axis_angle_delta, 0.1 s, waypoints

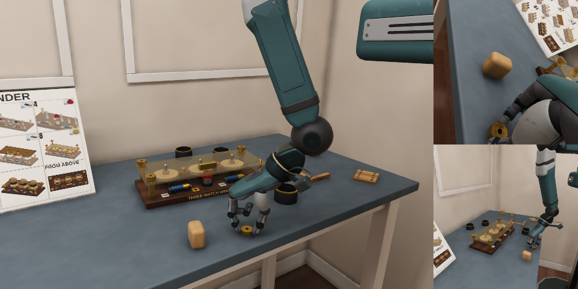R 289 260 18, 0 0 -100, 69 72 0, 10, tips 15 28 124, 16 62 125, 6 44 70. Base. Camera -186 591 385, 84 -45 -31, -48 -88 1

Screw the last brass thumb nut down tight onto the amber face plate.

position: 0.0 0.0 1.0; gripper: 0.0; thumb: 0.1 1.2 -0.3; index: 0.2 -1.1 -0.3; middle: 0.0 0.0 -0.3
base: 0.0 0.0 0.0
